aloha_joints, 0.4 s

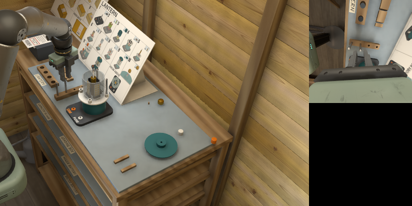R joints 12 18 46 113 -16 55 -63, 428 200 119, 0 0 -100, 97 26 0, 19. Torso joints 516. Camera -62 -975 1100, 48 58 -66, 81 -58 8
[0.207, 0.320, 0.801, 1.975, -0.279, 0.962, -1.101, 0.17, 0.516]

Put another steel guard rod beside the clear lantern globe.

[0.183, 0.358, 0.778, 2.004, -0.318, 0.907, -1.069, 0.17, 0.516]
